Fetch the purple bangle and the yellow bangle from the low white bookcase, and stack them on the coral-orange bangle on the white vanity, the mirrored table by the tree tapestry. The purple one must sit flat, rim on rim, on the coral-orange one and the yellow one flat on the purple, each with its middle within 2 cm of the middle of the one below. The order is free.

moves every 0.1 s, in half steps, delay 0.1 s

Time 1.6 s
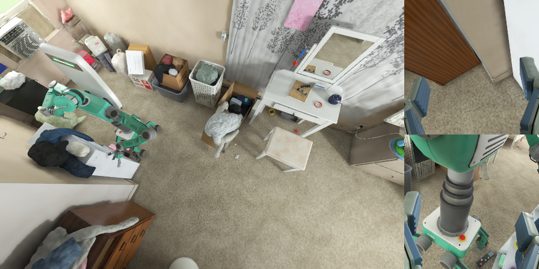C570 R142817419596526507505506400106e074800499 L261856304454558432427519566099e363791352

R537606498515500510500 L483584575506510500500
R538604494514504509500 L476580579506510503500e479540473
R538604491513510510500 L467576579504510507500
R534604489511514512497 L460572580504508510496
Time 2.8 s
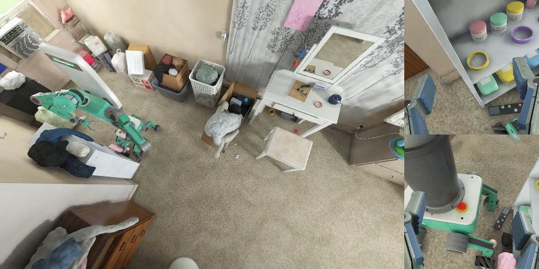C570 R163874408583552478462522410099e061792451 L237897350439546435428502569091e333837342

R526550461497538517500 L475524541498496507500
R523544461495538518500 L490508518500498503497
R518538461497538520500e516564468 L499500504
R513532462497538520497e519560459
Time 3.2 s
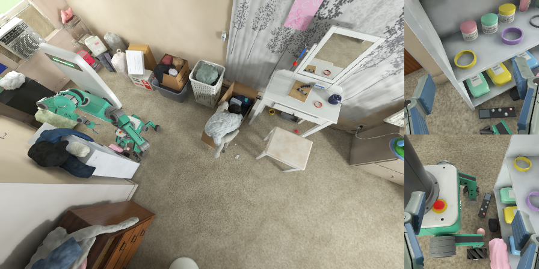C570 R168885400567561458438515423099e064806445 L234901356439544434426500568091e328844344

R509528463495538515500e522562468
R503526469494540511495
R495524474491540508500
R489522477489540505500
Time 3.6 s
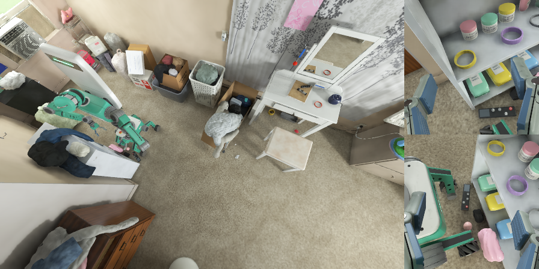C570 R169891394548564440419506442094e069819441 L234901355439544434426500568088e328844344

R486520480486540503500
R483518483486538500500
R480516486484538498500
R478516488484538498497
